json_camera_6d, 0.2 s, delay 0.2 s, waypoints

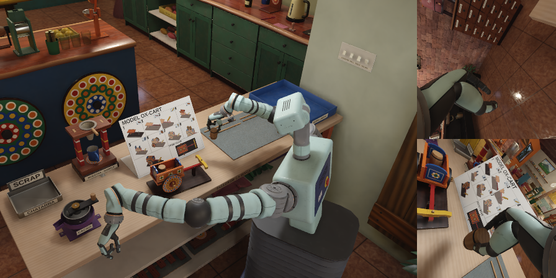R 26 -47 1863, -4 79 61, -95 -21 21, 19, tips 13 17 104, 13 59 106, 6 37 55. L -325 394 1274, 31 86 41, 61 -51 61, 9, tips 12 -24 104, 13 -55 105, 6 -37 62. Base. Camera 2088, 4 -80 -60
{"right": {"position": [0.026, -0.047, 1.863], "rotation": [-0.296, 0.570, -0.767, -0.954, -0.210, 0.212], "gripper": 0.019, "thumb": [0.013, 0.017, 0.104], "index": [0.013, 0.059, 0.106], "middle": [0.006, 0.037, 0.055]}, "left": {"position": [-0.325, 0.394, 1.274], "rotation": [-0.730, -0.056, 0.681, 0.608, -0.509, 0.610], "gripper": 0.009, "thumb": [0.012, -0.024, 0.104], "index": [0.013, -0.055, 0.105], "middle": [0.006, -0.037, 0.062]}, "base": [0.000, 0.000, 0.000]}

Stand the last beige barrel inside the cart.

{"right": {"position": [-0.011, -0.032, 1.829], "rotation": [-0.328, 0.559, -0.761, -0.944, -0.234, 0.234], "gripper": 0.004, "thumb": [0.014, 0.025, 0.103], "index": [0.014, 0.050, 0.104], "middle": [0.005, 0.037, 0.056]}, "left": {"position": [-0.325, 0.394, 1.274], "rotation": [-0.733, -0.056, 0.678, 0.607, -0.505, 0.614], "gripper": 0.009, "thumb": [0.012, -0.025, 0.103], "index": [0.013, -0.055, 0.105], "middle": [0.006, -0.037, 0.062]}, "base": [0.000, 0.000, 0.000]}
